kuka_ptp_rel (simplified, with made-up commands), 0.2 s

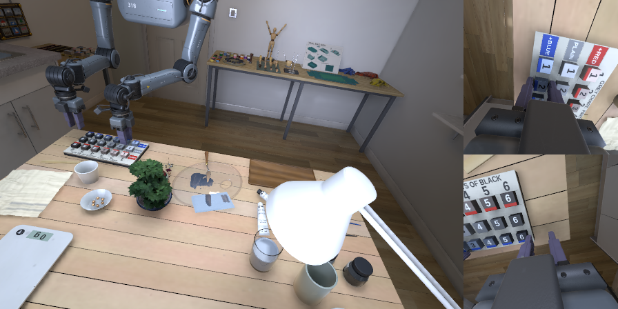R joints 0 0 -4 97 -3 -97 9, 434 -218 71, 0 -1 -100, -4 -100 1, 32. L joints 12 -8 -34 75 21 -90 102, 437 0 38, -1 1 -100, 100 -4 -1, 32. Torso joints 520. Base. Camera 1199 481 616, -80 -1 -59, -11 99 13

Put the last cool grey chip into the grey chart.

R: PTP_REL {A1 0.82, A2 -0.08, A3 1.79, A4 -0.92, A5 -0.41, A6 0.11, A7 -1.37}
R: GRIP(60.2)
L: PTP_REL {A1 0.05, A2 1.17, A3 -0.70, A4 3.44, A5 0.58, A6 -3.05, A7 -0.12}
L: GRIP(60.2)
